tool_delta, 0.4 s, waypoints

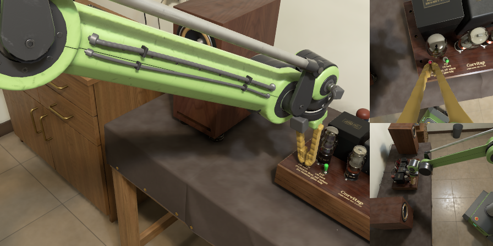R 293 630 737, 19 96 19, 69 0 -72, 0. Camera 733, 1 59 81, 100 -2 0

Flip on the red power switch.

R495503499500500500501
